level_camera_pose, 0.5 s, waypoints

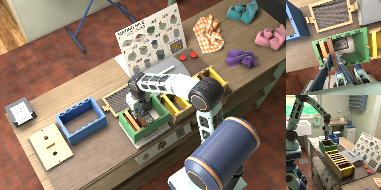R 0 1368 713, 0 100 -1, 82 0 58, 17. Base. Camera 2403, 1 86 51, 100 -2 0
R500842428500600499582500558017 B500500500

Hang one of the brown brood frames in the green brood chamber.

R500843428500600499582500558000
